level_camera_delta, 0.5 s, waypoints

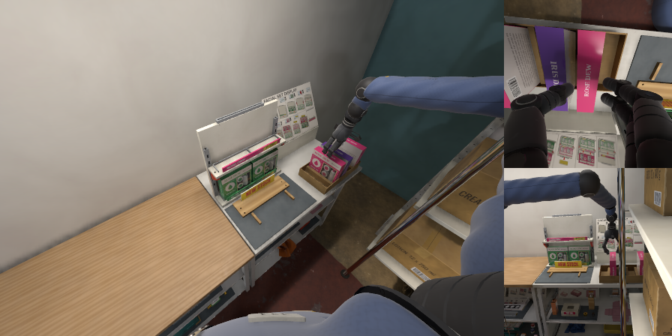R 434 674 781, -9 99 11, -78 -1 -63, 49, tips 0 -37 177, 15 35 179, -15 35 178. Base. Camera 1742, 0 72 69, 100 0 0

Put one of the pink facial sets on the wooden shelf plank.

R501540502501501500500i500500500m500500500 B500500500
